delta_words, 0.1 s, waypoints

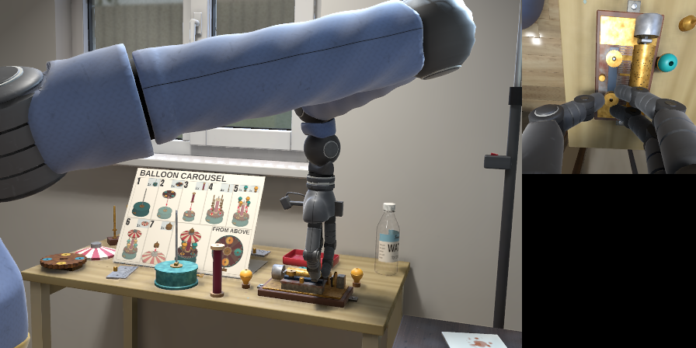R 129 377 1249, 0 100 1, 34 -1 94, 10, tips 0 -18 176, 15 17 178, -15 12 177. Camera 446, 0 14 99, 100 -2 0

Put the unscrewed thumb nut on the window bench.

R right 0 ccw 33 close 10t500506498i500493498m500495498
